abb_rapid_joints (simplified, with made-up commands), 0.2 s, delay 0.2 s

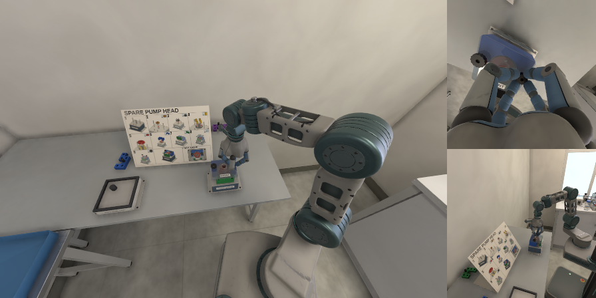R joints 27 -83 8 103 1 68 144, 408 215 999, 1 0 -100, 2 -100 0, 18, tips 0 -18 156, 19 0 156, 0 19 157, -18 0 157. Torso joints 567. Base. Head 12 49. Camera 17 179 1536, 65 13 -75, 20 -98 0
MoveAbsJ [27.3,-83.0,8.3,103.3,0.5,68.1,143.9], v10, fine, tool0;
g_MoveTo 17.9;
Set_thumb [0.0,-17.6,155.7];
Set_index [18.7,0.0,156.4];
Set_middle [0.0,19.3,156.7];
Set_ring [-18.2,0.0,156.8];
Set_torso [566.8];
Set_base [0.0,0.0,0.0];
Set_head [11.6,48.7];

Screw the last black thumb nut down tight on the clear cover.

MoveAbsJ [27.3,-82.9,8.3,103.3,0.4,68.2,141.5], v10, fine, tool0;
g_MoveTo 19.1;
Set_thumb [0.0,-19.9,155.8];
Set_index [20.9,0.0,156.5];
Set_middle [0.0,21.4,156.7];
Set_ring [-20.4,0.0,156.8];
